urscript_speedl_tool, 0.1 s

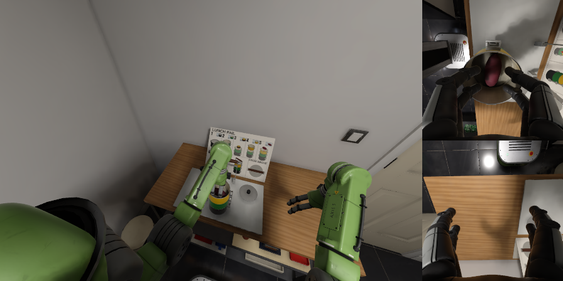R 407 609 245, 0 100 0, -96 0 29, 126, tips 18 -74 147, 18 74 147, -18 74 147, -18 -74 147. L 38 633 373, 0 100 0, 30 0 96, 42, tips 18 29 147, 18 -29 147, -18 -29 147, -18 29 147. Base. Camera 827, 0 65 76, 100 0 0

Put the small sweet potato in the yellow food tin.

speedl(in_tool([0.000, 0.000, 0.000, 0.00, 0.00, 0.00]), a=5) # right
rq_move(0) # right
set_thumb([0.000, 0.000, 0.000]) # right
set_index([0.000, 0.000, 0.000]) # right
set_middle([0.000, 0.000, 0.000]) # right
set_ring([0.000, 0.000, 0.000]) # right
speedl(in_tool([0.000, 0.000, -0.006, 0.00, 0.00, -0.35]), a=5) # left
rq_move(194) # left
set_thumb([0.000, 0.000, 0.000]) # left
set_index([0.000, 0.000, 0.000]) # left
set_middle([0.000, 0.000, 0.000]) # left
set_ring([0.000, 0.000, 0.000]) # left
set_base([0.000, 0.000, 0.00])
